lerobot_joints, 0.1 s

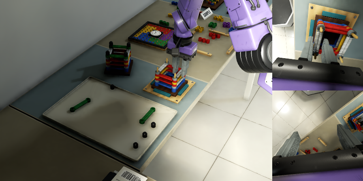R joints 151 10 56 112 -13 -73 88, 359 8 1042, 0 0 -100, 0 100 0, 94. L joints 147 6 4 123 -9 -29 -38, 417 235 868, 0 0 -100, 87 49 0, 24. Torso joints 725. Base. Camera -453 886 1622, 69 -37 -62, -48 -88 0
{"right_j1.pos": 150.6, "right_j2.pos": 9.7, "right_j3.pos": 55.8, "right_j4.pos": 112.0, "right_j5.pos": -13.1, "right_j6.pos": -73.3, "right_j7.pos": 88.1, "right_grip.pos": 100, "left_j1.pos": 147.2, "left_j2.pos": 5.7, "left_j3.pos": 4.2, "left_j4.pos": 122.9, "left_j5.pos": -9.0, "left_j6.pos": -29.3, "left_j7.pos": -37.9, "left_grip.pos": 26, "t1.pos": 724.6, "forward.pos": 0.0, "left.pos": 0.0, "turn_left.pos": 0.0}

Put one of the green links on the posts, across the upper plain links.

{"right_j1.pos": 150.7, "right_j2.pos": 9.7, "right_j3.pos": 55.8, "right_j4.pos": 112.1, "right_j5.pos": -13.1, "right_j6.pos": -73.2, "right_j7.pos": 88.1, "right_grip.pos": 100, "left_j1.pos": 149.0, "left_j2.pos": 6.1, "left_j3.pos": 4.3, "left_j4.pos": 123.4, "left_j5.pos": -8.5, "left_j6.pos": -30.9, "left_j7.pos": -37.6, "left_grip.pos": 26, "t1.pos": 724.6, "forward.pos": 0.1, "left.pos": 0.0, "turn_left.pos": 0.0}
